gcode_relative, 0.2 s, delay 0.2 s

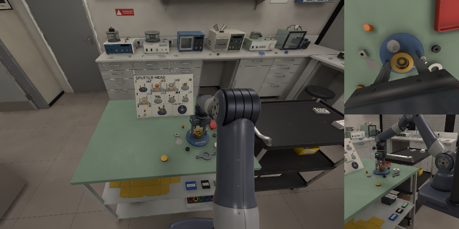R 595 23 63, 0 0 -100, 25 -97 0, 62. Base. Head 3 40. Camera 26 157 674, 76 3 -65, 4 -100 0

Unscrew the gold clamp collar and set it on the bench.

G91 G1 X0.0 Y0.0 Z0.0 A-0.1 B0.1 C-22.2 S61.6
